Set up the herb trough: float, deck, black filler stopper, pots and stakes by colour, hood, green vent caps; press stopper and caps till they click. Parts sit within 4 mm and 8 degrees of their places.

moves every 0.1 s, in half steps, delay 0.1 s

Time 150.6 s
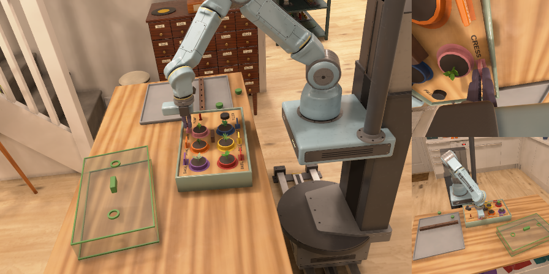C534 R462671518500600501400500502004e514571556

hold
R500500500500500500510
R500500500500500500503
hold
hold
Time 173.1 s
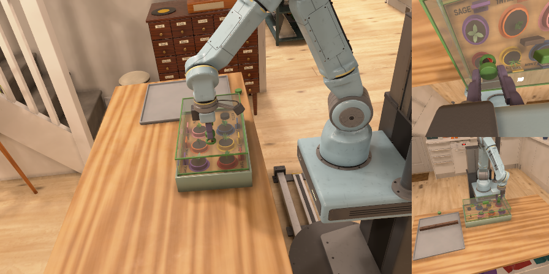C534 R483650469500600500499500600028e545550486

R500514500
R500512500
R500514500
R500514500
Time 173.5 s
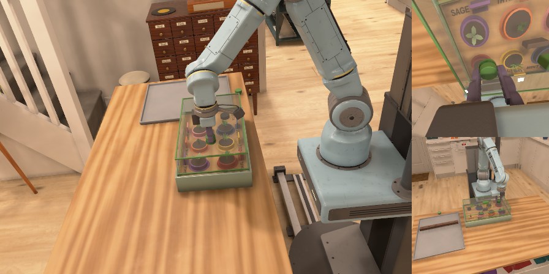C534 R483654469500600500499500600028e543551486

R500516500
R500520500
R500524500
R500524500
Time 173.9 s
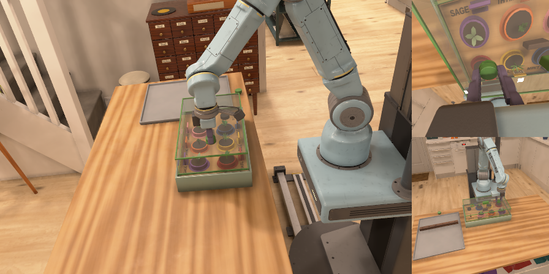C534 R483655469500600501499499600028e542551486

R500522500498500499500
R500512500
R500504500
R500500500
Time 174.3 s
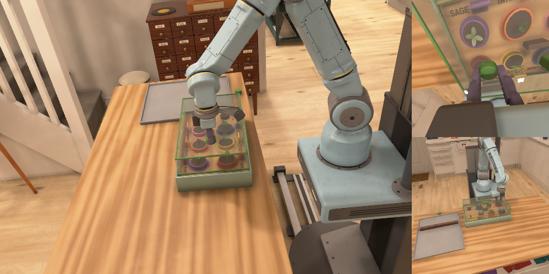C534 R483655469500600501499499600028e543551486

hold
hold
R500500500500500500510
hold
hold
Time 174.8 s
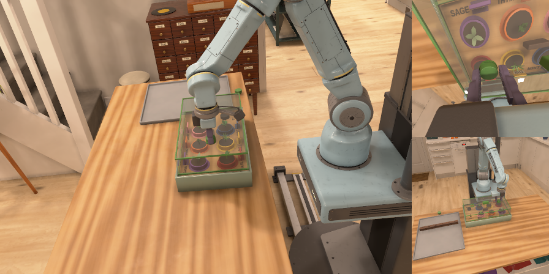C534 R483655469500600501499499600038e543551486

hold
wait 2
R500496500
R501488498
R501464498
